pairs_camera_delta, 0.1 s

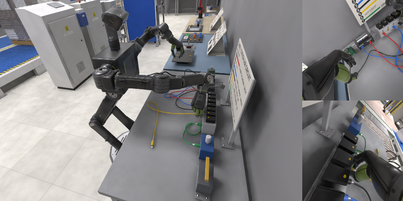R 300 83 987, 11 75 66, -43 63 -65, 7, tips 12 38 123, 25 60 126, 4 60 126, -10 43 56, -22 42 51. L 197 -338 1225, 7 79 61, -97 -9 23, 24, tips 14 -27 124, 24 -66 125, 6 -67 126, -10 -40 66, -21 -40 59. Base. Camera 749, -8 -79 -61

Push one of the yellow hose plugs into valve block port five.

R: position x=+11 y=-3 z=+0 rotation rx=-6.7 ry=-0.6 rz=+0.8 grip=-7 thumb thumb_x=+10 thumb_y=+40 thumb_z=-24 index index_x=-6 index_y=-26 index_z=-11 middle middle_x=+0 middle_y=-26 middle_z=-14 ring ring_x=+0 ring_y=+0 ring_z=+0 little little_x=+0 little_y=+0 little_z=+0 | L: position x=+2 y=+0 z=+1 rotation rx=+0.0 ry=-0.1 rz=+0.2 grip=-1 thumb thumb_x=+0 thumb_y=+0 thumb_z=+0 middle middle_x=+0 middle_y=+0 middle_z=+0 ring ring_x=+0 ring_y=+0 ring_z=-1 little little_x=+0 little_y=+0 little_z=-1 | base forward=+0 left=+0 turn_left=+0.0
